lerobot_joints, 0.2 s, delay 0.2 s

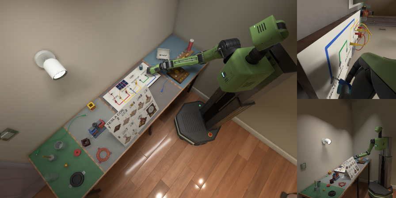R joints -3 30 88 -23 -36, 537 -429 56, 49 -70 -53, 82 57 0, 0, tips 20 35 106, 19 55 108, 6 45 62, -11 44 56. Torso joints 722. Base. Camera 702 442 1238, -9 -43 -90, -98 18 1
{"j1.pos": -3.5, "j2.pos": 30.0, "j3.pos": 87.9, "j4.pos": -23.0, "j5.pos": -35.9, "grip.pos": 0, "thumb_x.pos": 20.4, "thumb_y.pos": 34.9, "thumb_z.pos": 106.5, "index_x.pos": 18.6, "index_y.pos": 55.4, "index_z.pos": 107.7, "middle_x.pos": 6.3, "middle_y.pos": 45.2, "middle_z.pos": 62.5, "ring_x.pos": -10.7, "ring_y.pos": 43.7, "ring_z.pos": 55.6, "t1.pos": 722.3, "forward.pos": 0.0, "left.pos": 0.0, "turn_left.pos": 0.0}

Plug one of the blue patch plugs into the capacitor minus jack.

{"j1.pos": -3.9, "j2.pos": 30.9, "j3.pos": 87.5, "j4.pos": -22.2, "j5.pos": -35.0, "grip.pos": 0, "thumb_x.pos": 21.4, "thumb_y.pos": 43.3, "thumb_z.pos": 103.1, "index_x.pos": 20.4, "index_y.pos": 46.4, "index_z.pos": 101.7, "middle_x.pos": 6.3, "middle_y.pos": 45.2, "middle_z.pos": 62.0, "ring_x.pos": -10.3, "ring_y.pos": 43.4, "ring_z.pos": 54.9, "t1.pos": 722.3, "forward.pos": 0.0, "left.pos": 0.0, "turn_left.pos": 0.0}
